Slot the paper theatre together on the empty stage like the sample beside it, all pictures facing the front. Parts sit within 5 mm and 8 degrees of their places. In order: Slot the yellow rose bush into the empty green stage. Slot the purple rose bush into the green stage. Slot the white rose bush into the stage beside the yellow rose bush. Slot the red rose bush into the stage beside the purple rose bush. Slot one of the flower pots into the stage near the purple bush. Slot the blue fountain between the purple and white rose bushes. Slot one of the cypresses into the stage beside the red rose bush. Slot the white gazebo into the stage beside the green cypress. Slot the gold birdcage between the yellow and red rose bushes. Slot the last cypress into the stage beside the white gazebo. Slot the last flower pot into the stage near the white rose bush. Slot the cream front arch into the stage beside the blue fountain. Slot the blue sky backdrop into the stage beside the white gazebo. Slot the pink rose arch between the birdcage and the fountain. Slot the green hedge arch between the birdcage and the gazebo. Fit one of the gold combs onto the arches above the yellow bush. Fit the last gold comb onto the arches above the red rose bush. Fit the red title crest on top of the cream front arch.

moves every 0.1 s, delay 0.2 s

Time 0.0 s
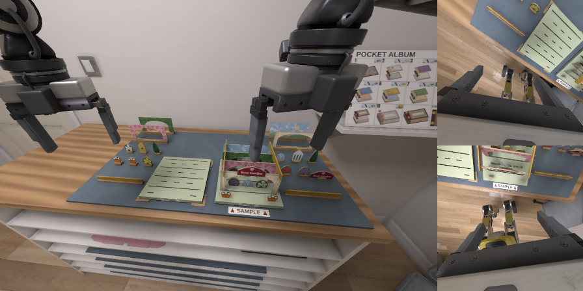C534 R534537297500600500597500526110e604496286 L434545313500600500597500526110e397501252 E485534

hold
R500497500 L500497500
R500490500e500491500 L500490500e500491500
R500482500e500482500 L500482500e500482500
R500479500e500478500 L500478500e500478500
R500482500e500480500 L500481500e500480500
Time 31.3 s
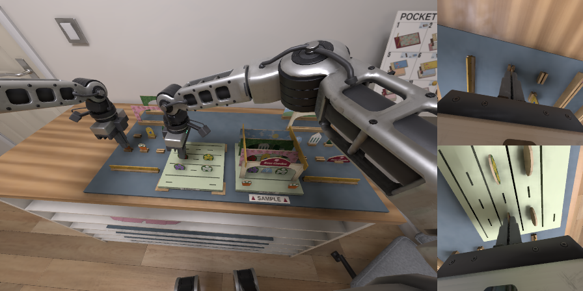C546 R474600332494600500492499400018e541523307 L416601346500600500507500600002e400521280 E494546

hold
R500497500 L500498500
R500491500 L500493500
R503481501 L501483499
R509470502 L505471497
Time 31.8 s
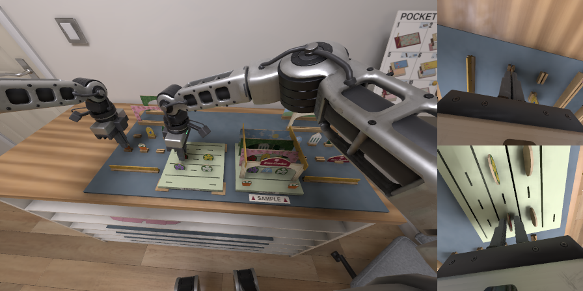C546 R474600332494600499492499400018e541523307 L416600345500600500507500600002e400521279 E494546

R520466504 L514472490
R533468507500500499500 L528483479
R542473509 L538494471e496485491
R547479509 L541498469e499486494
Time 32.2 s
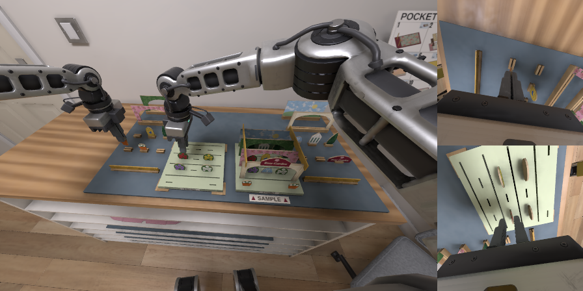C546 R479589332494600500492499400018e547516307 L419591343500600500507500600002e399516277 E494546

R549484509 L540500469
R550488510500500499500 L540500469499501500500
R550490510 L541500469
R551492510500499498500e537494491 L541500470
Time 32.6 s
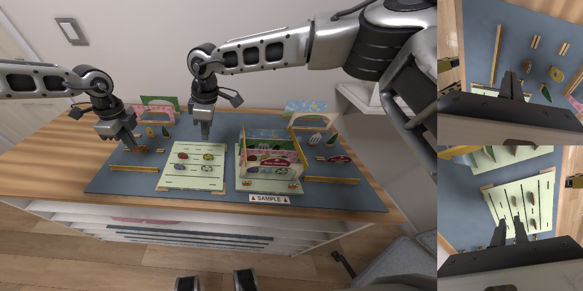C546 R498579336495600500492499400018e565509307 L436589331500600500507500600002e398510274 E494546

R551493511e536495489 L541500470
R551495510e535498488 L540500470
R552496510 L535503473
R552496510500500499500 L526510479
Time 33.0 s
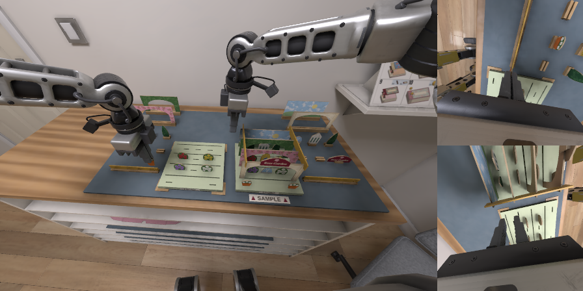C546 R520575341496600500493500400018e582507303 L454589317499600500508500600002e401507276 E494546

R551497511500500498500 L516515488499500499500
R550498511 L507515495
R551499511 L501511499
R552499511500500499500e521503486 Le502499501
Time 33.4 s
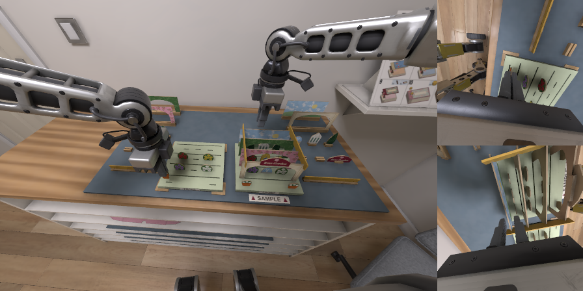C546 R543573345497600500493500400018e597508297 L466593308500600499508501600002e407506281 E494546

R552501510
R550504510500500499500
R547513509
R542525508500500498500
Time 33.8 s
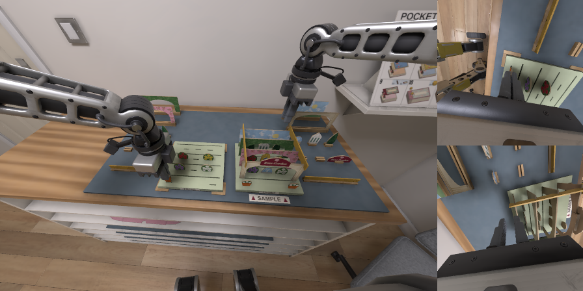C546 R565573350498600500493500400018e607510291 L466595308500600499508501600002e408507282 E494546

R532534507
R519538504
R508533502
R502523501
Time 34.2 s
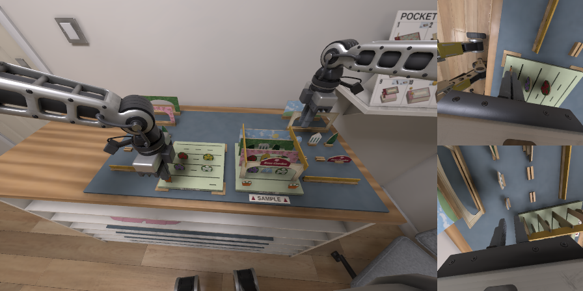C546 R583583353500600500493500400018e612516288 L466595308500600499508501600002e408507282 E494546

R500513500e498501502
hold
hold
hold
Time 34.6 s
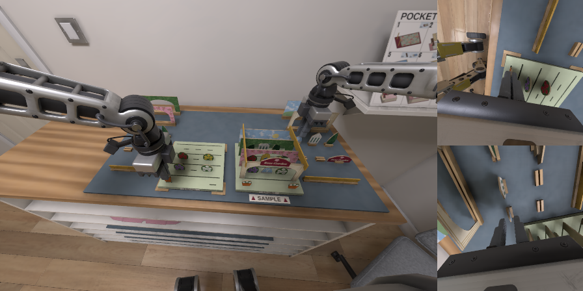C546 R585594353500600500493500400018e611520289 L466595308500600499508501600002e408507282 E494546

R500503500 L500501501
R500507501 L500502501
R500512501 L500504500
R500515500 L500506500
